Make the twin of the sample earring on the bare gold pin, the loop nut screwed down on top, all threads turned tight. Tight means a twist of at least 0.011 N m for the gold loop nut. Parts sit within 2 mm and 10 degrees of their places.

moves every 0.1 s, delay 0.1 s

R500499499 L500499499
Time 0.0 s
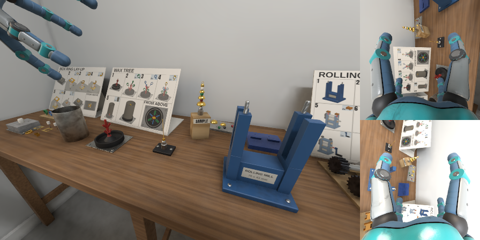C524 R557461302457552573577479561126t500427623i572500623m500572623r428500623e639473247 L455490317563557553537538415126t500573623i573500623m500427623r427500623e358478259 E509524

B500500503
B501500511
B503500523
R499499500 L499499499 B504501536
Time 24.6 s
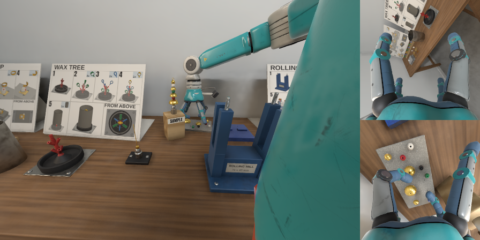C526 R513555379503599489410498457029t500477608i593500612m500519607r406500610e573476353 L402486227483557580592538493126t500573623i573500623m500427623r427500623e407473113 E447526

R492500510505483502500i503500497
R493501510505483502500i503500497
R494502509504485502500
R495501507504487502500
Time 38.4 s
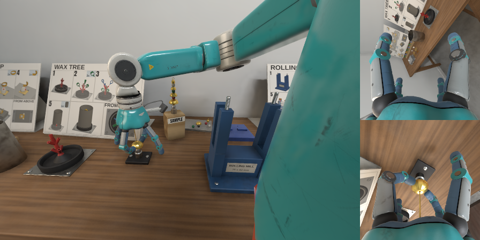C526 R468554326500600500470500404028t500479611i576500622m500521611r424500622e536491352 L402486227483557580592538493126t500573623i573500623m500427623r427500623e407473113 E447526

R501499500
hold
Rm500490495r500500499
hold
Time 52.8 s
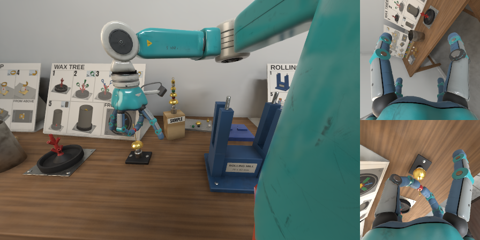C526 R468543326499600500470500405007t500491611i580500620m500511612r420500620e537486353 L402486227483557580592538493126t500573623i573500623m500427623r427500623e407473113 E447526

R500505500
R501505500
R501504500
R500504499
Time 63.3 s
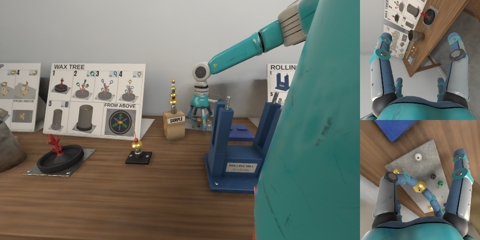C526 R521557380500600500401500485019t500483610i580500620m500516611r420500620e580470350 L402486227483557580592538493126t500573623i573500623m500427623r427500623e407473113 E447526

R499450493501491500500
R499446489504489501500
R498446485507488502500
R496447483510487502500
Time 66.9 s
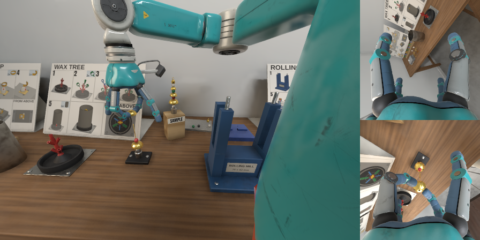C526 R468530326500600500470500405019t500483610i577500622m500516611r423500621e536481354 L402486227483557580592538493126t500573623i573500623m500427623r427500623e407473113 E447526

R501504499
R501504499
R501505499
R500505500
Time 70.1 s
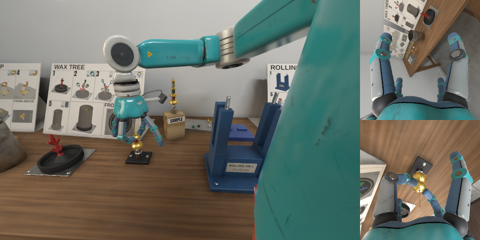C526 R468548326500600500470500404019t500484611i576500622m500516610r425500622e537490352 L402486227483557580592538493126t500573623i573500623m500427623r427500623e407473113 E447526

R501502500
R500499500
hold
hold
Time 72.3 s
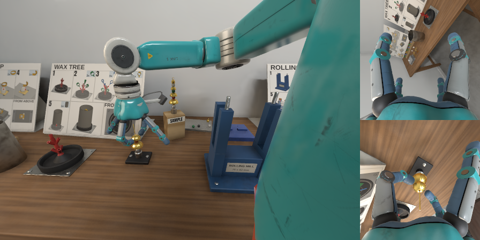C526 R468548326500600500470500404033t500477611i596500609m500523611r404500609e537490352 L402486227483557580592538493126t500573623i573500623m500427623r427500623e407473113 E447526

R500477499t500505500m500495500
R500469499
R502460503t500504500m500495500
R505453507500501500500t500499500m500499500
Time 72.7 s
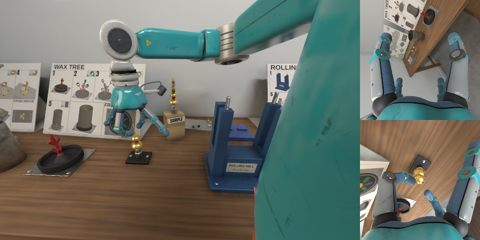C526 R468535326500600500470500404024t500482611i596500609m500519611r405500610e537484354 L402486227483557580592538493126t500573623i573500623m500427623r427500623e407473113 E447526

R510450513500501501500t500504498i498500502m500493496r500500499
R515450520501501502500t500502500i501500500m500498500r499500499
R522453525503502503500t500504498i498500501m500493496r499500499
R528457527505502505500t500499501i500500499m500502502
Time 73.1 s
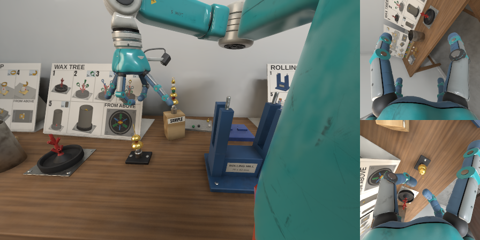C526 R474515335497600502468501405017t500484610i595500609m500515610r407500611e545472356 L402486227483557580592538493126t500573623i573500623m500427623r427500623e408473113 E447526

R533462528508502507500t500501499m500498499
R537468529511503509500t500499502i502500498m500503503r497500497
R541477530512503508500t500500501i502500498
R544485531512503505500
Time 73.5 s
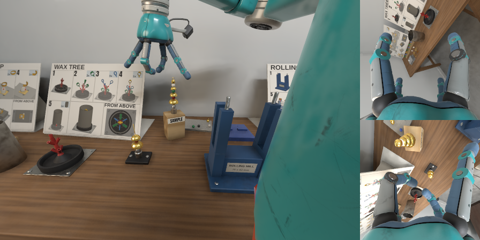C526 R487503346487598514464509407017t500484610i592500612m500515610r406500611e568460353 L402486227483557580592538493126t500573623i573500623m500427623r427500623e407473113 E447526

R544498532509503502500i504500496r498500498
R542512532505503499500
R536526530499503496500
R528537527493503494500r498500498
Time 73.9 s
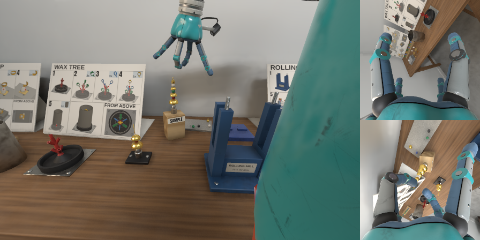C526 R505504360486596525460517410019t500484611i592500612m500516611r407500611e586450344 L402486227483557580592538493126t500573623i573500623m500427623r427500623e407473113 E447526

R520546523489503493500
R515551520487503493500r498500498
R511553515488503495500r498500498
R508554511490503496500r496500496
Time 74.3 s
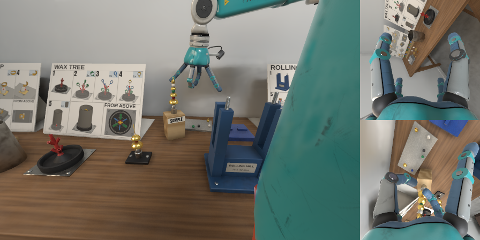C526 R513525369496600508458506410019t500484611i592500612m500516611r408500612e584459347 L402486227483557580592538493126t500573623i573500623m500427623r427500623e407473113 E447526

R505552508494502497500e487526509
R502548506497502499500e491523506
R501540503
R502532501500501500500
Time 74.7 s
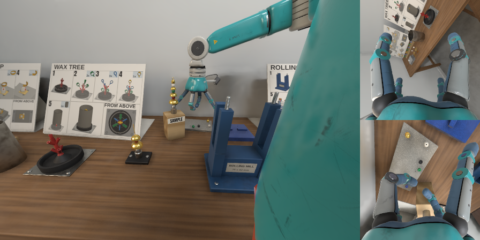C526 R515547372500600500455500411019t500484611i592500612m500516611r408500612e580469350 L402486227483557580592538493126t500573623i573500623m500427623r427500623e407473113 E447526

R501521501
R500512500
R500506499
R501503500
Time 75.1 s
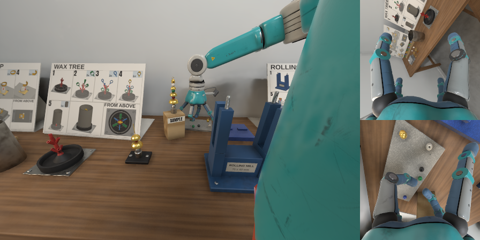C526 R515556372500600500454500411019t500484611i592500612m500516611r408500612e579473351 L401486227483557580592538493126t500573623i573500623m500427623r427500623e407472113 E447526

R501501500
R500501500
hold
hold
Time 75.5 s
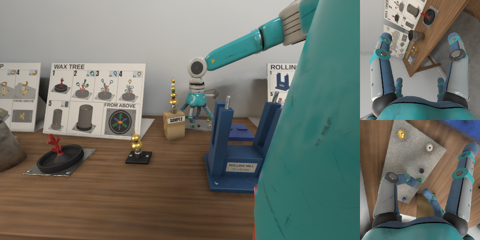C526 R515557372500600500454500411019t500484611i592500612m500516611r408500612e579474351 L402486227483557580592538493126t500573623i573500623m500427623r427500623e407472113 E447526

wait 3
R500504499
R498509499500501500500
R498512499
R499511499500501500500
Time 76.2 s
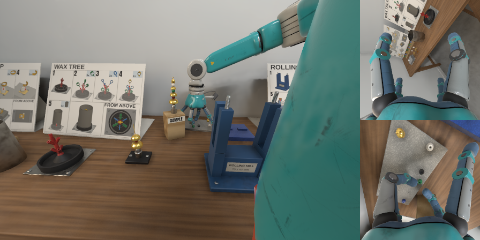C526 R514559372500600500454500411019t500484611i592500612m500516611r408500612e578476351 L402486227483557580592538493126t500573623i573500623m500427623r427500623e407472113 E447526

R500509499
R500507499500501500500
R500506500
R500504500
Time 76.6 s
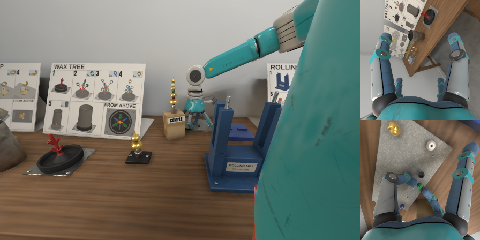C526 R514564372500600500453500412019t500484611i592500612m500516611r408500612e577479351 L402486227483557580592538493126t500573623i573500623m500427623r427500623e407472113 E447526

hold
R501500500
Rt500504500m500495500r496500496
Rt500505500
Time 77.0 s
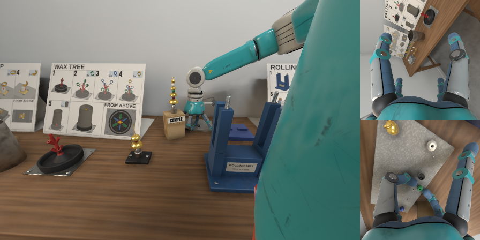C526 R514565372500600500453500412016t500486611i592500612m500515611r408500612e577479351 L402486227483557580592538493126t500573623i573500623m500427623r427500623e407472113 E447526

Rm500495500
R500500500t500504500m500495500
Rt500504500m500495500
Rt500500499m500499500
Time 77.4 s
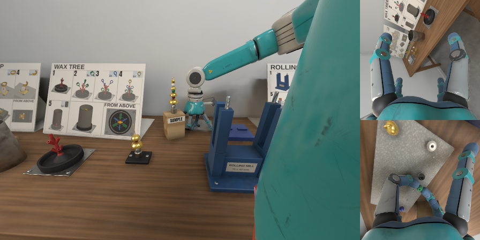C526 R514565372500600500453500412008t500489611i592500612m500511611r407500612e577479351 L402486227483557580592538493126t500573623i573500623m500427623r427500623e407472113 E447526

Rt500501498i502500498m500497497r498500498
Ri501500500r499500500
Rt500503499i499500501m500496498r501500501
Rt500503499r502500501
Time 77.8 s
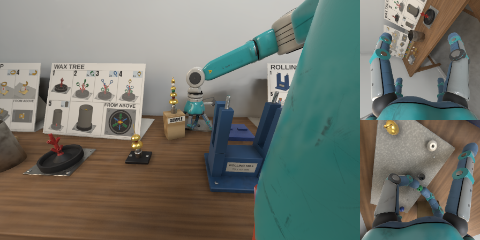C526 R514565372500600500453500412008t500489611i592500612m500510610r407500611e577479351 L402486227483557580592538493126t500573623i573500623m500427623r427500623e407472113 E447526

Ri498500501r503500502
hold
Ri499500501r505500504
R501499499t500503498i496500503m500496497
R501493499i494500504m500495497
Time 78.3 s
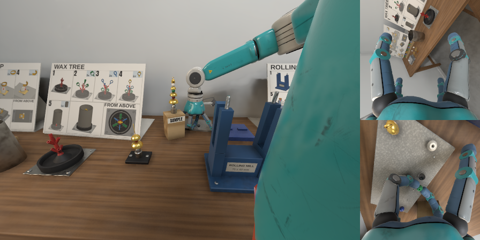C526 R514564372500600500453500412007t500489611i589500615m500510611r409500613e577479351 L402486227483557580592538493126t500573623i573500623m500427623r427500623e407472113 E447526

R501486500t500504498i496500503r505500504
R500476500i497500502r504500503
R499468499500499500500i497500502
R499459499i498500501
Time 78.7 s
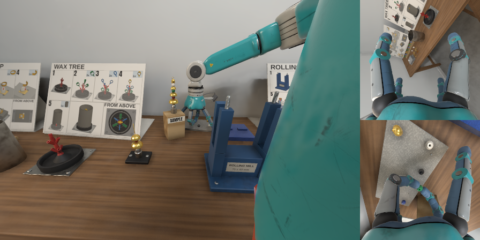C526 R514556372500600500453500412007t500490611i585500617m500510611r413500616e578474351 L402486227483557580592538493126t500573623i573500623m500427623r427500623e407472113 E447526

R499453498501498501500
R499448496503498501500i499500501
R498445494506498502500i498500501
R497445492509498504500
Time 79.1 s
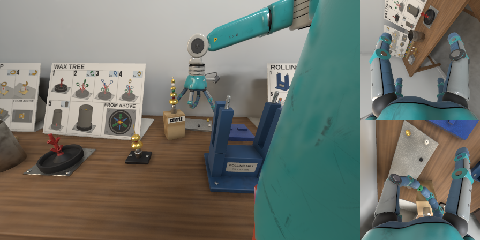C526 R513532370497600507455505411007t500490611i583500619m500510611r413500616e583462349 L402486227483557580592538493126t500573623i573500623m500427623r427500623e407472113 E447526

R495446490511497505500i501500499
R491448486512497505500i499500500
R488450483512497505500
R482454479509497505500
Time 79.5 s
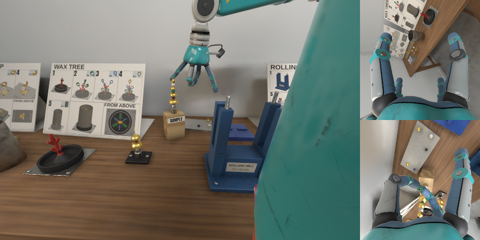C526 R509510365489596524458517411007t500490611i581500619m500510611r413500616e587451344 L401486227483557580592538493126t500573623i573500623m500427623r427500623e407472113 E447526

R477460475505497505500i497500501
R470471470499497503500
R465483466493496500500e462520522
R463498465489496497500e452524523
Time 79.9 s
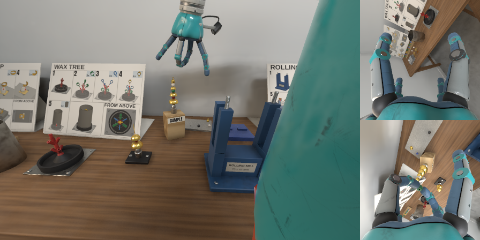C526 R498500353485596522462515409007t500490611i579500620m500510611r413500616e578455350 L402486227483557580592538493126t500573623i573500623m500427623r427500623e407472113 E447526

R463509465488497494500
R465520465488497493500
R466526468490497493500
R469532471492498493500
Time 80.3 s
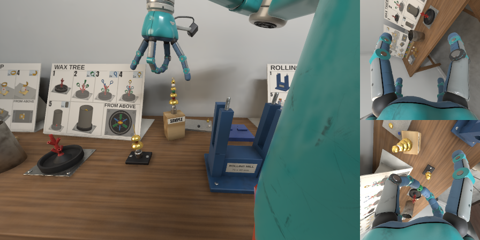C526 R483508338494600505467503406007t500490611i578500620m500510611r413500616e555467356 L402486227483557580592538493126t500573623i573500623m500427623r427500623e408473113 E447526

R471534474494498494500
R475535478
R479533483499499499500
R485528488500499500500
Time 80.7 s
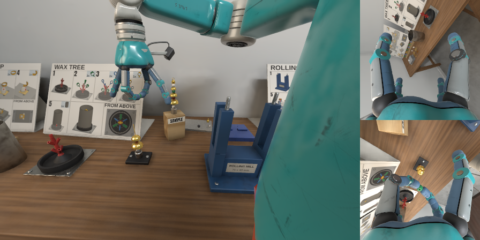C526 R472523328500600500469500405007t500490611i578500620m500510611r413500616e539478355 L402486227483557580592538493126t500573623i573500623m500427623r427500623e408473113 E447526

R490522492
R494515496
R497509498
hold
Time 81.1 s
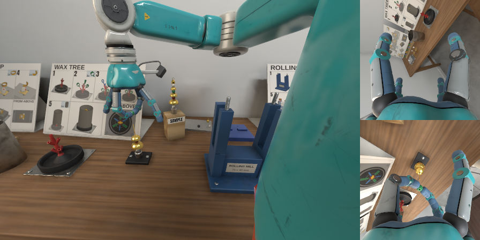C526 R468530326500600500470500405007t500490611i578500620m500510611r413500616e536482354 L402486227483557580592538493126t500573623i573500623m500427623r427500623e408473113 E447526

R501500500
hold
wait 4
R500500500
R500502500
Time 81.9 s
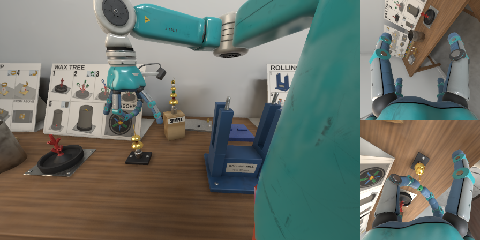C526 R468531326500600500470500405007t500490611i578500620m500510611r413500616e536482354 L402486227483557580592538493126t500573623i573500623m500427623r427500623e407473113 E447526

R501504499
R501505499
R500505499
R500504500
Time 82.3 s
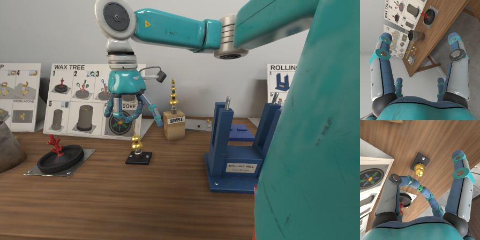C526 R468533326500600500470500405007t500490611i578500620m500510611r413500616e536484354 L402486227483557580592538493126t500573623i573500623m500427623r427500623e407473113 E447526

R501504500
R501505500
R501504499
R500503499
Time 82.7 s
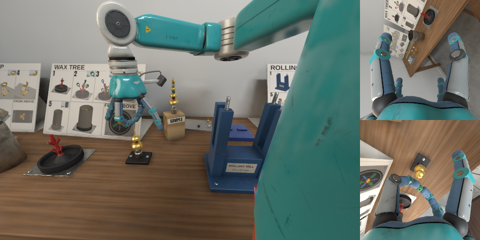C526 R468536326500600500470500405007t500490611i578500620m500510611r413500616e536485354 L402486227483557580592538493126t500573623i573500623m500427623r427500623e407473113 E447526

R500502499
R500501500
R501502500
R501503500
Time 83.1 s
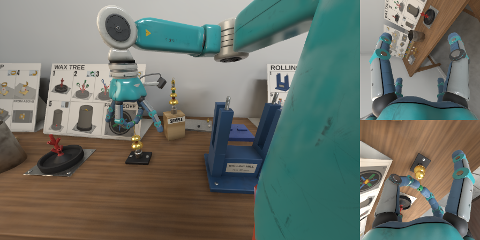C526 R468537326500600500470500405007t500490611i578500620m500510611r413500616e536485353 L402486227483557580592538493126t500573623i573500623m500427623r427500623e407473113 E447526

R501505500
R500505500
R500505500
R501504500
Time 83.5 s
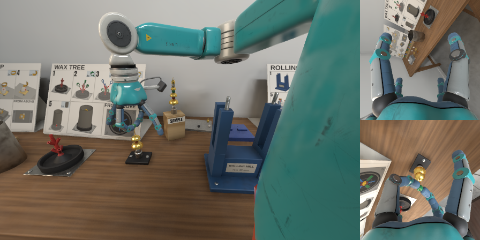C526 R468540326500600500470500405007t500490611i578500620m500510611r413500616e537487353 L402486227483557580592538493126t500573623i573500623m500427623r427500623e407473113 E447526

R501505500
R501505500
R501505500
R501504500
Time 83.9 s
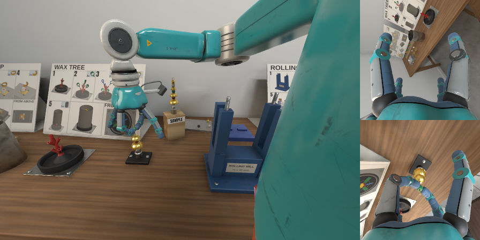C526 R468542326500600500470500405007t500490611i578500620m500511611r413500616e537488353 L402486227483557580592538493126t500573623i573500623m500427623r427500623e407473113 E447526

R500504500
R500505500
R500504500
R501503500
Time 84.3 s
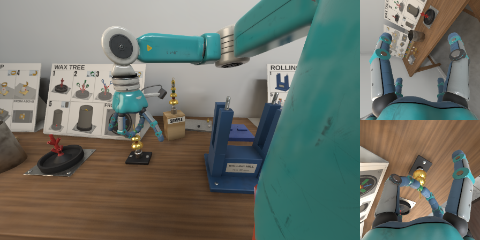C526 R468544326500600500470500405007t500490611i578500620m500511611r413500616e537489353 L402486227483557580592538493126t500573623i573500623m500427623r427500623e407473113 E447526

R501502500
R501502500
R500502500
hold
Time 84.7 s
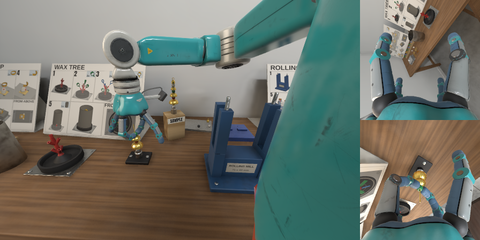C526 R468545326500600500470500405007t500490611i578500620m500511611r413500616e537490352 L402486227483557580592538493126t500573623i573500623m500427623r427500623e407473113 E447526

R501501500
hold
R500499500
hold
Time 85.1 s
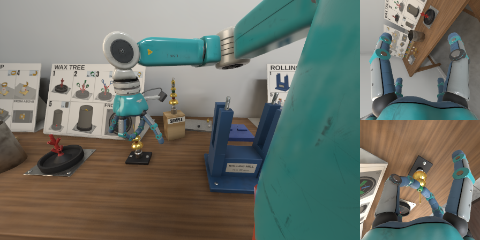C526 R468546326500600500470500405007t500490610i578500620m500511611r413500616e537490352 L402486227483557580592538493126t500573623i573500623m500427623r427500623e407473113 E447526

R501499500
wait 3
Rm500495498
Rt500501499m500498499
Rt500499500m500501500
Rt500498500m500502500
Rt500497500m500503500
Rt500496500m500504500
Rt500495500i507500497m500505500r496500497
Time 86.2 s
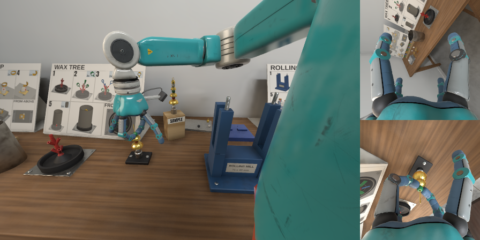C526 R468546326500600500470500405013t500487611i578500620m500514611r413500616e537490352 L402486227483557580592538493126t500573623i573500623m500427623r427500623e407473113 E447526

Ri512500493m500503500r494500495
Ri513500492m500502500r494500495
Rt500498501i510500493r494500495
Ri507500494r495500496
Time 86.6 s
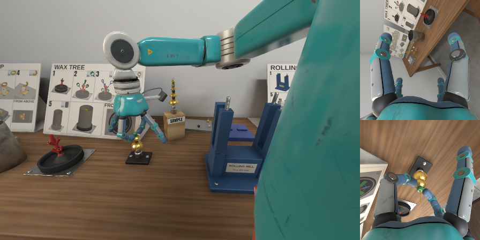C526 R468546326500600500470500405019t500484611i590500614m500517611r409500613e537490352 L402486227483557580592538493126t500573623i573500623m500427623r427500623e407473113 E447526

Ri505500496r496500497
R500498499
R500494499i503500497
R500488499t500499500i502500498m500502500
